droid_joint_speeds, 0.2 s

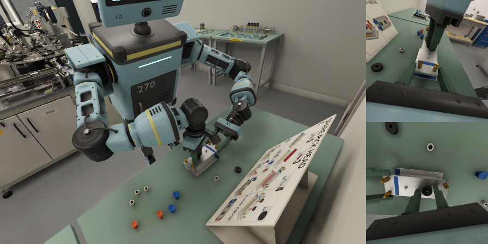R joints 93 24 -79 98 -106 96 51, 475 -81 912, 1 0 -100, 35 -94 0, 32. L joints 79 41 -84 96 -48 32 -77, 474 21 898, 2 -93 -37, -100 -3 0, 54. Torso joints 454. Base. Camera 815 -382 1424, -64 48 -60, 64 76 -9

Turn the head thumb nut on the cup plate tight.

[-0.04, 0.00, 0.04, 0.00, -0.03, 0.03, 0.46, 0.71, 0.00, 0.00, 0.00, 0.00, 0.00, 0.00, 0.00, 0.60, 0.000, 0.000, 0.000, 0.00]
